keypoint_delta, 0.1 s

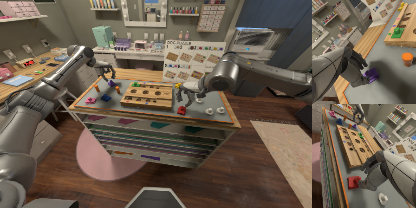R 146 382 403, -3 100 4, -57 -5 82, 31, tips 15 27 134, 25 74 135, 6 74 135, -11 44 71. L -337 399 673, 2 100 3, -64 4 -76, 31, tips 15 -27 134, 26 -74 135, 6 -74 135, -11 -43 72. Camera 1326, 0 70 71, 100 0 0

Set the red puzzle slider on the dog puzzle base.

R503514499502500495497501502t500500500m500501500r500500500 L500501501t500500500i500500500m500499500r500500500
